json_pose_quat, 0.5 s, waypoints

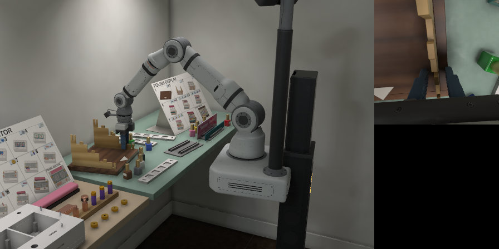R 653 -89 43, 1 0 -100, 8 -100 0, 28. Camera -242 1734 807, 29 -90 -31, -95 -31 1
{"arm": {"position": [0.653, -0.089, 0.043], "rotation": [0.001, -0.999, -0.042, -0.004], "gripper": 0.028}}

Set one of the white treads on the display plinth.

{"arm": {"position": [0.628, -0.076, 0.093], "rotation": [0.002, -0.994, -0.111, -0.004], "gripper": 0.066}}
